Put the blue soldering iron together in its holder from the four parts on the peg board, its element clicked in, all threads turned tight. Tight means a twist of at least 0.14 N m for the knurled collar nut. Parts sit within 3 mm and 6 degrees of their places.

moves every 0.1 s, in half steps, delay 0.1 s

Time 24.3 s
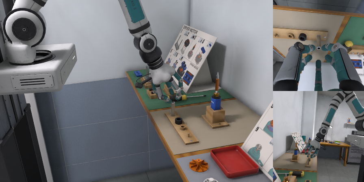C523 R530612500540591512554466577042t500471647i527491647m517523647r483523647l473491647e465462481

R499498498
hold
hold
R499510498t500502500i498500500m499499500r501499500l502501500
R499524498t500506500i495502500m497496500r503496500l505502500
R500536500499500498500t500509500i492503500m495493500r505493500l508503500
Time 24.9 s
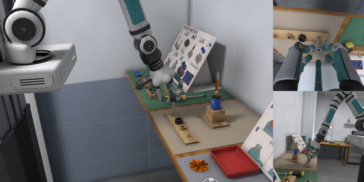C523 R530614500540591512554466577041t500472647i527491647m517523647r483523647l473491647e466463481

R498542501t500511500i490503500m493491500r507491500l511503500
R497534499t500511500i489503500m493490500r507490500l511503500
R499520498t500504499i495501498m497496498r503496498l505501498
Rt500507497i490503495m494492495r506492495l510503495
R499500498t500501500i499501500m498498500r501499500l503501500
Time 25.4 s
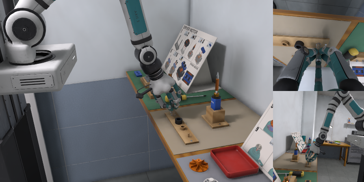C523 R530623501541591511554466577016t500484647i515495646m509513646r490513647l485495646e473469484

Rt500503499i497501499m498498499r502497499l503501499
Rt500505498i493502497m496494497r505494497l506502497
Rt500509495i488504493m493490493r508489493l511504493
hold
R499496498i489503494
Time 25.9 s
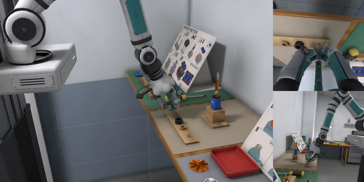C523 R530623501541591511554466577012t500486646i514496646m508511646r491512646l488496646e473470484

R499486498r506491494
R499472498
R499454498501500502500
R499440498499500503500
R498428497498500504500
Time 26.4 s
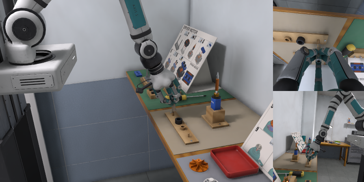C523 R530616501540591511554467577011t500486646i514496646m508511646r492511646l488496646e469466483

R497420499499500506500t500505497i493501497m495494496r504495497l506503496
R505412497499502506500
R518406491497502507500t500506497i492502496m495493495r504494496l508503496
R538410484497504507500i490503495m494492495r505493496l509503495
R556420479500508507500t500508496i489503494m493491494r506492495l510504494
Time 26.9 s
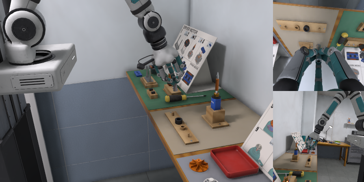C523 R532595500536593510556470577012t500486646i514495646m508511646r492511646l488496645e453453478

R568430476500510507500t500507496i491502495m494493495r504494496l508503495
R576436473497510507500t500505497i493502496m495495496r503496497l506503496
R580442473497508507500
R584448471499508506500m495494496
R579462471499508506500
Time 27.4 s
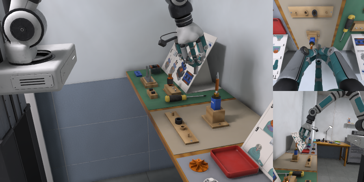C523 R554574493529596505565476572012t500486646i514495646m508511646r492512646l487496645e454453474

R573478473499508506500
R558492478499506503500
R538498484
R519500492
hold
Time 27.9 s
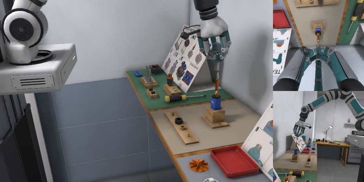C523 R569571487525597503569479569012t500486646i514495646m508511646r492512646l487496645e465460473

hold
hold
hold
R498498497500502500500
hold
hold
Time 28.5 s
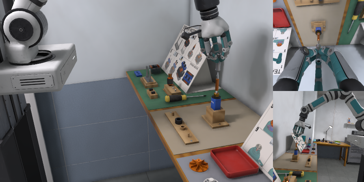C523 R570571487526597503570479569012t500486646i514495646m508511646r492512646l487496645e465461473

R498506497502500496500
R497520495504500495500i493501496r502496498l507502496
R497538495
R498554497
R499560498
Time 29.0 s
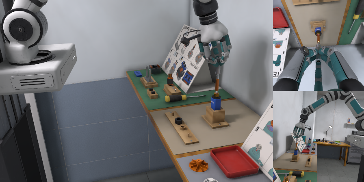C523 R570574487528596505569477568012t500486646i514495646m508511646r491512646l487495645e467462473

R497560499
R496552498
R498544497
R498530497m495493495r503496498
R498518497
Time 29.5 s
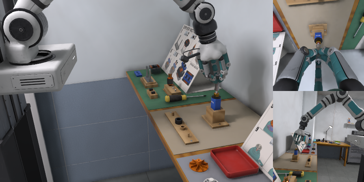C523 R570592487528596504569477568012t500486646i514495646m508511646r491511646l488495645e473468474

hold
hold
hold
hold
Rt500503499i496501498m498496498r502498499l504502498
R497498499502502499500t500499500i499500500m500499500r500499500l501500500
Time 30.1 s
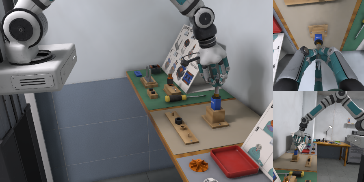C523 R570594487528596505569477568012t500486646i514495646m508511645r491511646l487495645e474469474

Ri501500500m500501500r500501500l499500500
Rm500501500r499501500
Rt500499499i501500499m500501499l499500499
Rt500499500i501499500m501501500r499501500l499499500
R499494498t500495500i505498500m503504500r497504500l495498500
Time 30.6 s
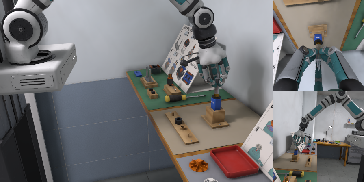C523 R570594487528596505570476567015t500484646i515495646m509512645r490513646l486495645e474469474

R499480498t500491501i509497501m506508501r495507500l490497501
R498460497t500488501i512497501m507510501r493510500l488497501
R498440497498494501500t500488501i512496501m508511501r493510501l487496501
R496426498495486503500r495508500
R483434497492476506500t500495500r497505500
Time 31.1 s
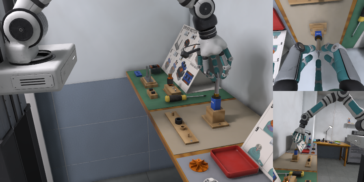C523 R570584487528596505568477570041t500471647i527491647m517523646r483523647l473491646e471465473

R468452495489468505500
R453480495489464505500i501500500l499500500
R443504494490464507500
R443522494490464507500
R449532496492464506500
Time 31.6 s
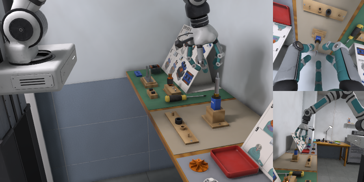C523 R559578486521598503543488589049t500467647i531490647m519526647r481526646l469490646e463459473

R456540496493466507500
R461546495493466507500
R465550494493464507500
R468552495494464506500
R466552496494464506500
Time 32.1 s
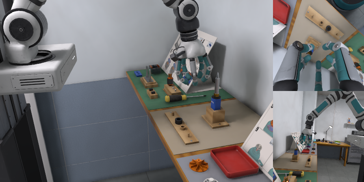C523 R548591485514599502510497599049t500467647i531490647m519526647r481526646l469490646e463459473

R468550495494464506500
R468552495496464508500
R468552495497464507500
R469552497497464507500
R471552496497464507500
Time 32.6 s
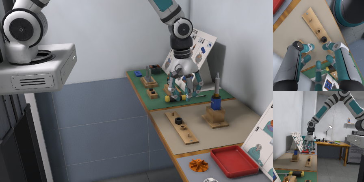C523 R539606485507600501475500597049t500467647i531490647m519526647r481526646l469490646e469464474

R476554497497464507500
R481556496497466507500
R489554498499470506500
R496548498499476503500
R498536497498486501500
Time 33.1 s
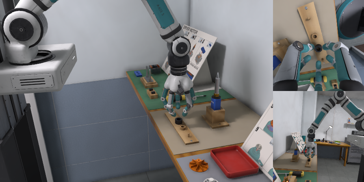C523 R534620484501600500448500585049t500467647i531490647m519526647r481526646l469490646e477473476

R496524498
R497512499
hold
hold
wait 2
R501508497t500504500i496501500m498497500r502498500l503501500
